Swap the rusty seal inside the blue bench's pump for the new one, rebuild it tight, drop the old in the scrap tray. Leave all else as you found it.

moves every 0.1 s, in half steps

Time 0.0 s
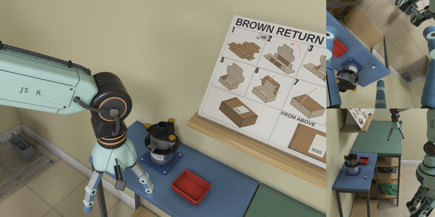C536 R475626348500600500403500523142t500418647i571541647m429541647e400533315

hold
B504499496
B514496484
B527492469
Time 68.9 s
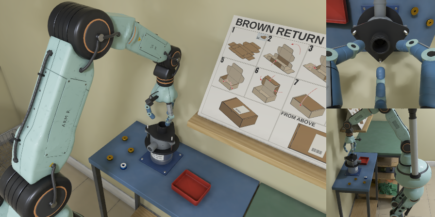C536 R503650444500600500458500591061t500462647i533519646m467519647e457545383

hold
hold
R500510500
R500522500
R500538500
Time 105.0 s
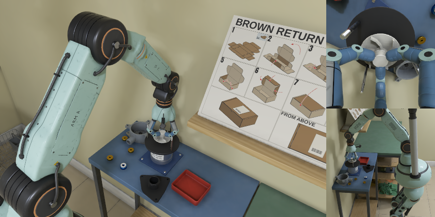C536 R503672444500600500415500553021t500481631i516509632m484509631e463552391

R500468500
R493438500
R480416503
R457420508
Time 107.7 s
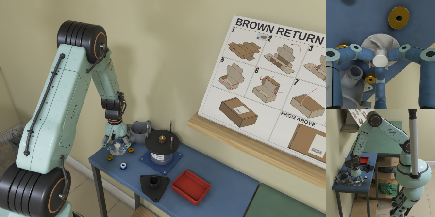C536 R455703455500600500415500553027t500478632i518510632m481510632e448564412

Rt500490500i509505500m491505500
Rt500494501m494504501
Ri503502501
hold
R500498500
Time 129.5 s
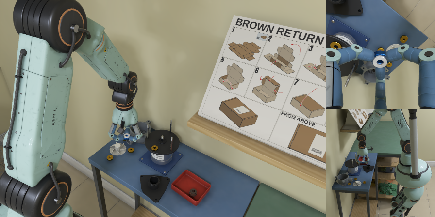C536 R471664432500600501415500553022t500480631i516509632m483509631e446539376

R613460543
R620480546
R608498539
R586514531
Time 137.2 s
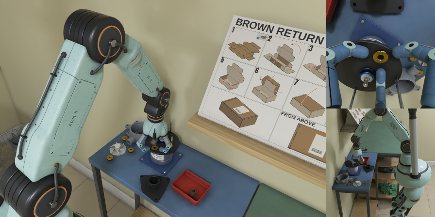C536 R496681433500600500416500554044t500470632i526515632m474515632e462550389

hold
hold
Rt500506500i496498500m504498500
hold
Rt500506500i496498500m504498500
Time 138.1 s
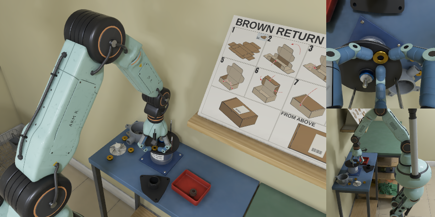C536 R496681433500600500415500553029t500478632i519511632m481511632e462551389

Rt500503500i496498500m504498500
Rt500503500i496498500m504498500
Rt500504500i496498500m504498500
Rt500504500i496498500m504498500
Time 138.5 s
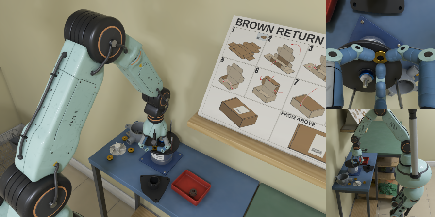C536 R496681433500600500415500553020t500481633i515509632m485509632e462551389

Rt500500499i499499500m501499500
Rt500501498i497498497m503498497
Rt500502497i495497496m505497496
R500500500
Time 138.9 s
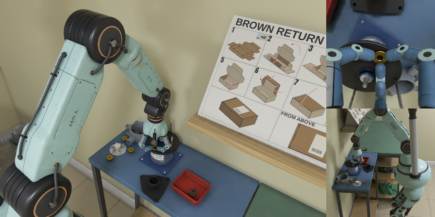C536 R496681433500600500415500553020t500481632i515509632m485508632e462551389

R500486500
R500466500m505498497
R500438500
R502420504t500503499i496497497
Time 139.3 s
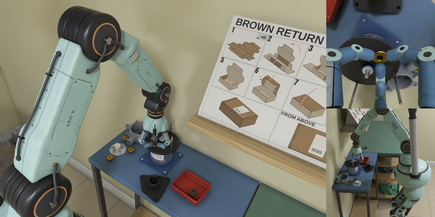C536 R496674433500600500415500553020t500481632i515509632m485508632e459547385

R515420521
R528440540
R533474549
R530510544
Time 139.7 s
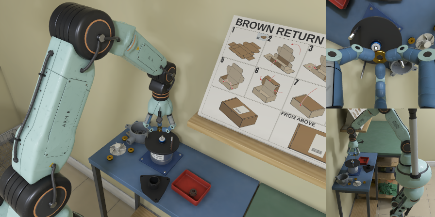C536 R501661441500600500415500553020t500481633i515508632m485508632e458546384

R517540527
R507556510
R502548501
R500530500
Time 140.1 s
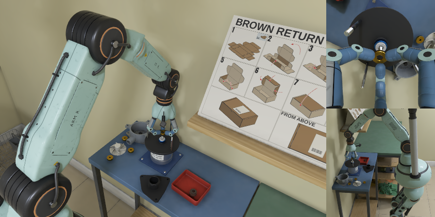C536 R503671444500600500415500553020t500481633i515508632m485508632e463552391

R500514500
hold
hold
hold
R499500502
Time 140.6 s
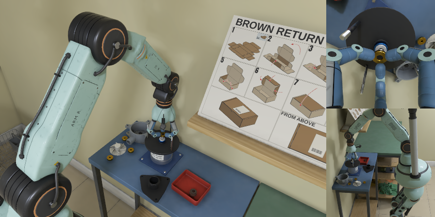C536 R503673444500600500415500553020t500481633i515508632m485508632e463553391

R498502503
R498506503
R499508502
R500510500
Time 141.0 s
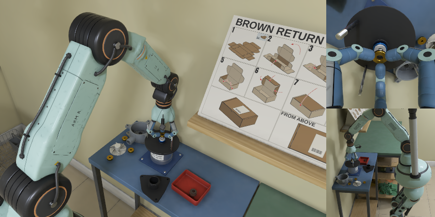C536 R503674445500600500415500553020t500481633i515508632m485508632e464553392

R500512500
R500512500
R500510500
R500510500
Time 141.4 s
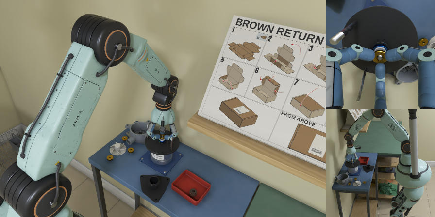C536 R503676445500600500415500553020t500481633i515508632m485508632e464554393

R500512500
R500512500
hold
hold
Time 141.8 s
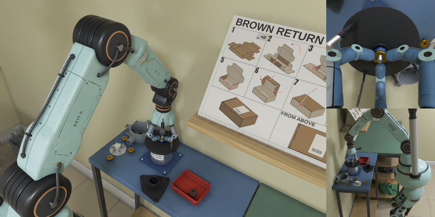C536 R503678445500600500415500553020t500481632i515509632m485508632e465555394

Rt500502499i497498498m503499498
Rt500501500i499499500m501500500
R500502500t500499500i501501500m499501500
Rt500496500i503502500m497502500
Rt500494500i505503500m495503500
Rt500489500i511506500m489506500
hold
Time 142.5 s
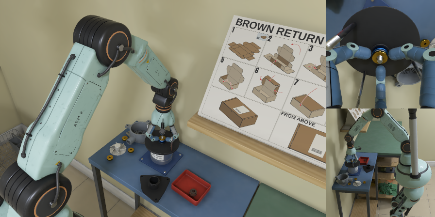C536 R503678445500600500415500553037t500472633i522513632m478513632e465555394

hold
hold
hold
R500496500
R500486500
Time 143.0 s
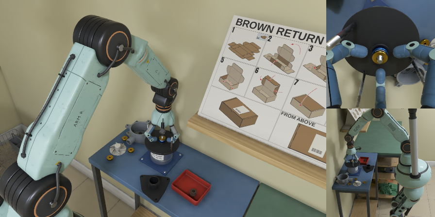C536 R503678445500600500415500553046t500468632i527515632m474515632e465555394

R500472500
R497446500
R492424501
R472416504
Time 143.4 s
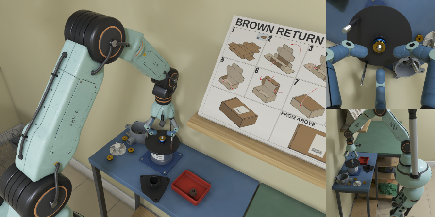C536 R502667445500600500415500553046t500468632i527515632m474515632e461550389

R451422509
R424448516
R403484521
R396516523
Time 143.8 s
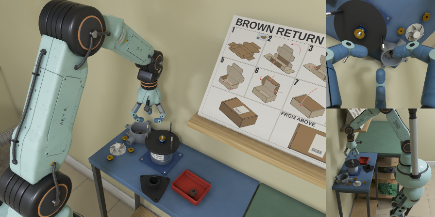C536 R487655448500600500415500553046t500468632i527515632m474515632e452544384

R391536524
R393554524
R406568520500502500500
R423586518
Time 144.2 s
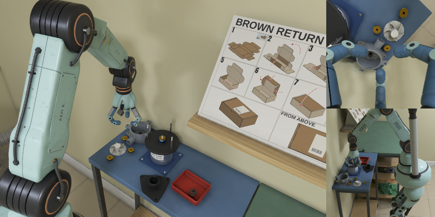C536 R464666453501600500415501553046t500468632i527515632m474515632e446546390

R441598514
R464598508
R484586505
R494562501
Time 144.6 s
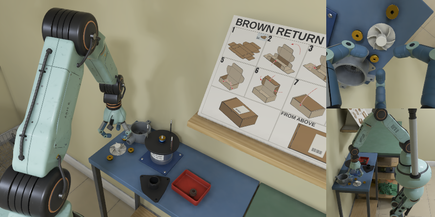C536 R455687455501600499416501554046t500468632i527515632m474515632e445554403

R498538499
R500518500
hold
hold
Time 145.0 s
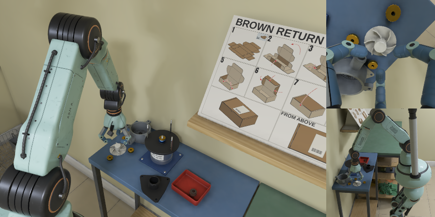C536 R455692455500600500416500554046t500468632i527515632m474515632e446557406

hold
R500510500
R500522500
R502536501
